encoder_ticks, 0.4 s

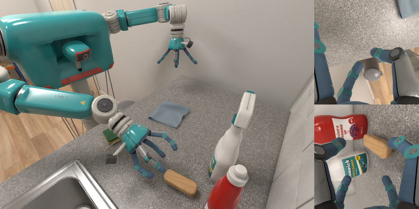R joints 79 26 -86 60 29 -36 -58, 734 -89 85, 85 17 -50, -49 62 -61, 86, tips 0 -50 123, 49 0 123, 0 49 123, -49 0 123. L joints 77 72 -65 101 -85 89 -15, 479 329 171, 7 -1 -100, 49 -87 4, 22, tips 0 17 123, 92 0 112, 0 -18 123, -93 0 111. Torso joints 506. Camera 882 -263 454, -54 59 -60, 74 67 -2
2950,2345,1066,2726,2373,1633,1393,86,0,-50,123,49,0,123,0,49,123,-49,0,123,2926,2869,1307,3198,1077,3066,1879,22,0,17,123,92,0,112,0,-18,123,-93,0,111,506

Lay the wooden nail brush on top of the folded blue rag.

2932,2305,1070,2643,2337,1688,1400,74,0,-46,123,43,0,123,0,43,123,-43,0,123,2927,2868,1307,3197,1077,3066,1879,22,0,17,123,96,0,108,0,-17,123,-96,0,108,506
